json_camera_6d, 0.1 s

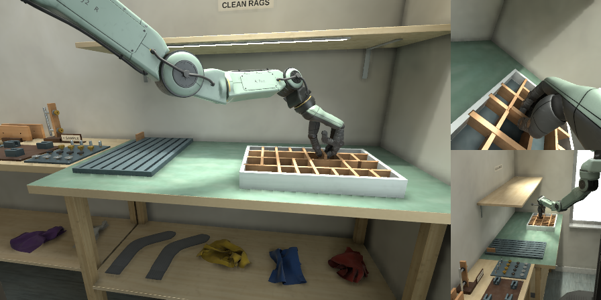R 328 7 772, 6 96 28, 99 -2 -14, 4, tips 20 42 148, 30 65 150, 9 65 150, -13 46 71. Base. Camera 295, -2 -96 -28
{"arm": {"position": [0.328, 0.007, 0.772], "rotation": [0.131, -0.284, 0.950, 0.989, -0.023, -0.144], "gripper": 0.004, "thumb": [0.020, 0.042, 0.148], "index": [0.030, 0.065, 0.150], "middle": [0.009, 0.065, 0.150], "ring": [-0.013, 0.046, 0.071]}, "base": [0.000, 0.000, 0.000]}

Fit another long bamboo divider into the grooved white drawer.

{"arm": {"position": [0.328, 0.016, 0.775], "rotation": [0.131, -0.285, 0.949, 0.989, -0.023, -0.144], "gripper": 0.000, "thumb": [0.021, 0.057, 0.143], "index": [0.029, 0.058, 0.147], "middle": [0.008, 0.057, 0.147], "ring": [-0.013, 0.046, 0.071]}, "base": [0.000, 0.000, 0.000]}
